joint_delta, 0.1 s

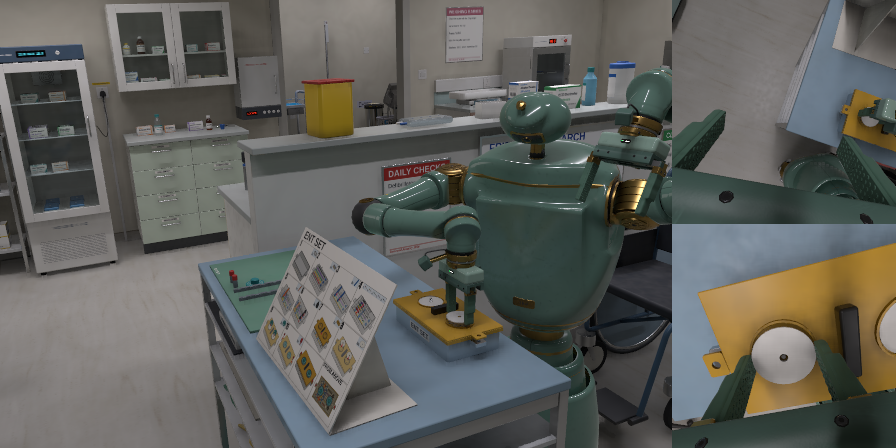R joints 96 20 -83 106 126 -119 -25, 455 -40 82, 0 0 -100, -49 -87 0, 59. L joints 143 58 -84 105 151 -121 73, 477 262 388, 41 -17 -90, -38 -93 1, 110. Torso joints 231. Base. Camera 1574 504 679, -75 -60 -29, -61 79 -5

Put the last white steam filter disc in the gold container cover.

R490499501503487499503494 L499500500500499500500500 B500500500
